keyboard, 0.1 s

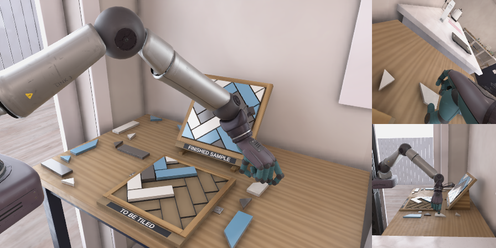R 205 473 677, 0 100 0, 78 0 -63, 30, tips 16 15 107, 16 78 107, 7 43 74, -10 40 66, -22 39 59. Base. Camera 501, 0 40 92, 100 0 0

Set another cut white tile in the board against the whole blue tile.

> f4
